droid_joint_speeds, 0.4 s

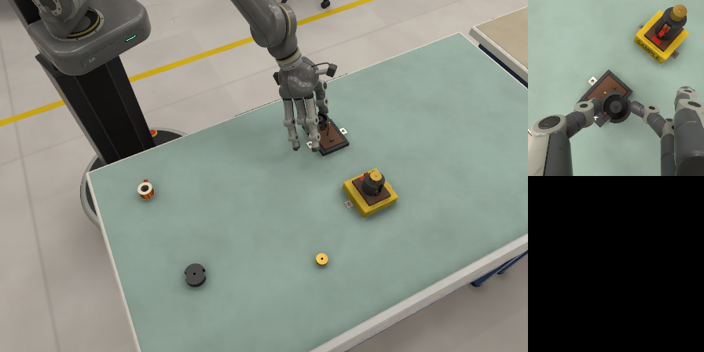R joints -35 39 -11 97 10 20 78, 693 303 101, 43 17 -89, 38 -93 0, 43, tips 0 -34 175, 30 103 174, 0 32 177, -30 95 176. Torso joints 817. Base. Camera 1124 -275 912, -41 36 -84, 69 72 -3

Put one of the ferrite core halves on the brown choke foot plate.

[-0.08, 0.12, -0.05, -0.21, -0.03, 0.12, 0.04, 0.82, 0.000, 0.000, 0.000, 0.000, 0.000, 0.000, 0.000, 0.000, 0.000, 0.000, 0.000, 0.000, 0.000, 0.000, 0.000, 0.000]
